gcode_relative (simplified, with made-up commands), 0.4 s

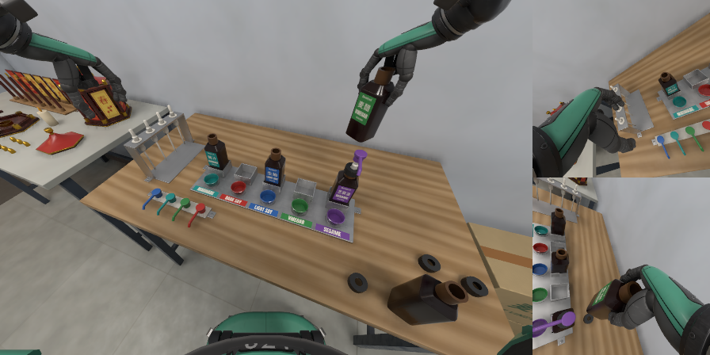R 550 -258 343, 0 -1 -100, 88 48 0, 53, tips 15 13 125, 23 80 126, 7 80 125, -10 43 55, -22 42 50. L 526 366 333, 0 1 -100, -98 21 0, 67, tips 15 -6 125, 24 -87 125, 6 -88 125, -10 -40 66, -21 -39 60. Base. Head 0 41. Camera 129 0 516, 68 0 -74, 0 -100 0

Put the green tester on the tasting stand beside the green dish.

T1 G91 G1 X-20.9 Y83.4 Z-15.7 A0.3 B0.0 C27.3 S37.8
T2 G91 G1 X0.0 Y0.0 Z0.0 A0.0 B0.0 C0.0 S66.4
